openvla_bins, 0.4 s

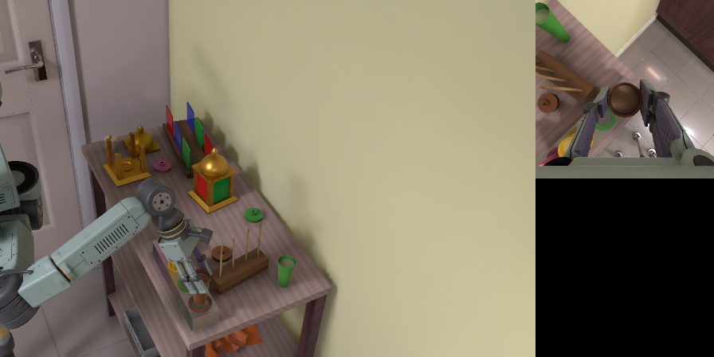R -156 234 1490, 34 79 50, -29 60 -75, 44. Base. Camera 1288, 8 -76 -64

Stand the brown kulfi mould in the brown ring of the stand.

128 133 133 128 128 128 85 128 128 128
